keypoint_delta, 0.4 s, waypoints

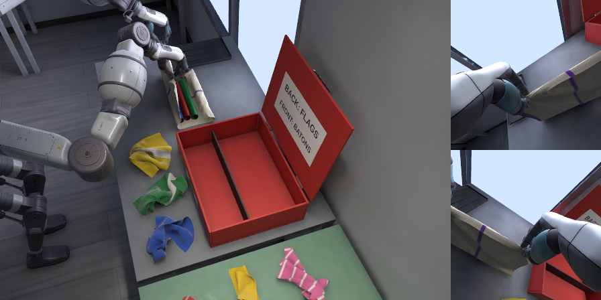R -202 1006 1173, 1 100 0, 94 -1 33, 0, tips 21 54 151, 30 69 154, 6 67 152. L -284 1028 1421, 1 100 1, -95 1 -32, 0, tips 22 -53 150, 29 -72 154, 6 -67 151. Base. Camera 1254, 0 78 63, 100 0 0

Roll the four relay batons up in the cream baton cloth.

R506494502496500500496500500t503521491i499481492m500497499 L504496500t503480491i500520492m501502499
